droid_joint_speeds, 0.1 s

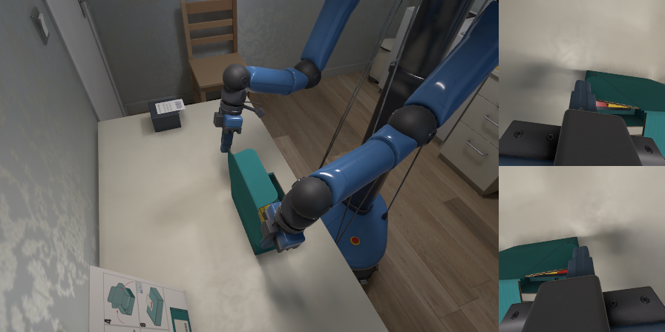R joints 1 18 96 6 -97 24, 600 -201 176, 29 10 -95, -36 -91 -20, 0. L joints -3 46 49 15 -85 -17, 721 126 176, 16 -27 -95, -35 -92 20, 0. Torso joints 759. Base. Camera 989 363 825, -45 -51 -73, -76 65 1

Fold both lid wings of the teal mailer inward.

[-0.11, -0.18, 0.26, -0.03, -0.07, 0.10, 1.00, 0.00, -0.34, 0.62, 0.00, -0.27, 0.07, 1.00, 0.000, 0.000, 0.000, 0.00]
